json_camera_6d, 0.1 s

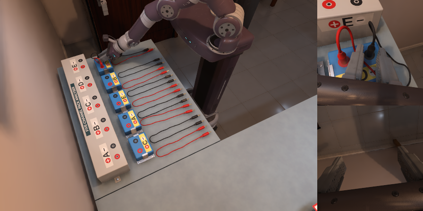R -336 -589 1265, 0 54 84, 44 76 -49, 94. L -310 -255 1123, -82 32 48, -1 -83 55, 25. Base. Camera 870, 0 -54 -84
{"right": {"position": [-0.336, -0.589, 1.265], "rotation": [0.900, -0.364, 0.239, 0.435, 0.756, -0.489], "gripper": 0.094}, "left": {"position": [-0.310, -0.255, 1.123], "rotation": [-0.578, -0.448, -0.682, -0.007, -0.833, 0.553], "gripper": 0.025}, "base": [0.000, 0.000, 0.000]}

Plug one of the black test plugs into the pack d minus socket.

{"right": {"position": [-0.336, -0.589, 1.266], "rotation": [0.900, -0.363, 0.239, 0.435, 0.757, -0.488], "gripper": 0.094}, "left": {"position": [-0.305, -0.257, 1.120], "rotation": [-0.579, -0.448, -0.681, -0.007, -0.833, 0.553], "gripper": 0.025}, "base": [0.000, 0.000, 0.000]}
